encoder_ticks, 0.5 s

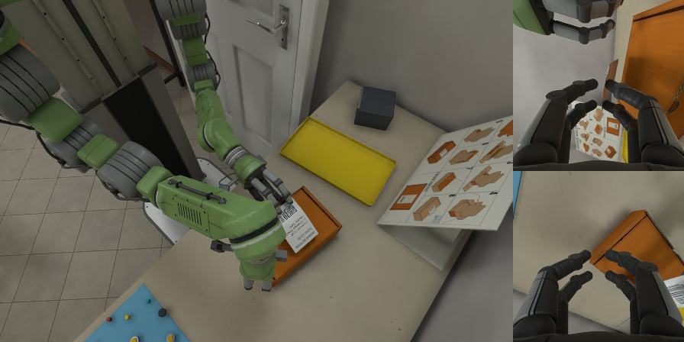R joints -12 18 66 29 57 -145 -55, 596 -93 938, 3 -1 -100, -57 82 -2, 19, tips 19 -18 147, 18 17 146, -18 18 147, -18 -18 146. L joints -32 -39 45 101 -37 -44 58, 540 43 962, 98 -8 -16, -16 2 -99, 9, tips 18 16 146, 18 -9 146, -18 -9 146, -18 14 146. Torso joints 657. Base. Camera 688 -170 1578, -36 34 -87, 73 68 -4
1912,2254,2802,2379,2699,393,1422,19,19,-18,147,18,17,146,-18,18,147,-18,-18,146,1680,1603,2563,3194,1626,1549,2705,9,18,16,146,18,-9,146,-18,-9,146,-18,14,146,657,0,0,2048

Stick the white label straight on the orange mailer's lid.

1818,2448,2596,2337,2617,499,1437,19,19,-17,147,18,18,147,-18,18,147,-18,-18,147,1708,1592,2599,3158,1763,1533,2627,9,18,16,146,18,-8,146,-18,-10,146,-18,14,146,653,0,0,2048
